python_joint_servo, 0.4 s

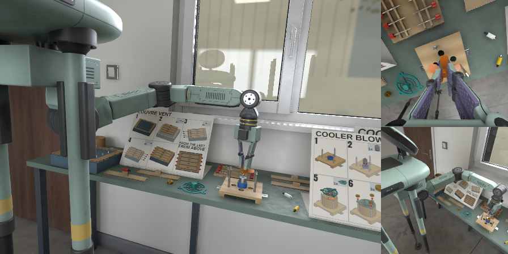R joints 15 104 93 81 76 89 -76, 556 -484 850, 0 0 -100, -34 -94 0, 12. Torso joints 589. Base. Camera -302 -538 1114, 94 30 -16, 32 -95 6
arm.servo_j([0.256, 1.814, 1.625, 1.420, 1.325, 1.556, -1.318])
arm.gripper.move(0.012)
torso.move(0.589)
base.move(0.000, 0.000, 0.000)

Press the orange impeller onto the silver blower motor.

arm.servo_j([0.252, 1.806, 1.630, 1.427, 1.333, 1.545, -1.321])
arm.gripper.move(0.007)
